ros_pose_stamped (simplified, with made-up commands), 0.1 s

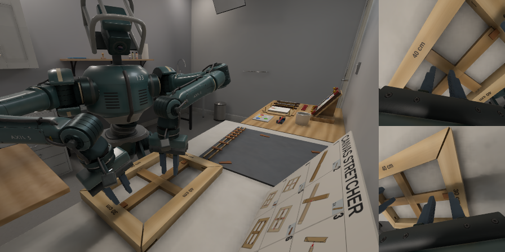R 462 -137 83, -9 26 -96, 25 -93 -28, 30. L 442 21 86, 0 -1 -100, -73 -69 0, 28. Base. Camera 879 -200 422, -77 53 -35, 56 83 0
right_pose: {position: {x: 0.4620, y: -0.1370, z: 0.0833}, orientation: {x: -0.981, y: -0.130, z: 0.029, w: 0.139}}
right_gripper: {position: 0.0300}
left_pose: {position: {x: 0.4417, y: 0.0208, z: 0.0860}, orientation: {x: 0.919, y: -0.395, z: 0.002, w: 0.003}}
left_gripper: {position: 0.0280}
base: {forward: 0.0000, left: 0.0000, turn_left: 0.000}

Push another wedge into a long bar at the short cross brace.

right_pose: {position: {x: 0.4652, y: -0.0838, z: 0.0845}, orientation: {x: -0.989, y: -0.099, z: 0.022, w: 0.107}}
left_pose: {position: {x: 0.4494, y: 0.0761, z: 0.0850}, orientation: {x: 0.950, y: -0.313, z: -0.001, w: 0.001}}
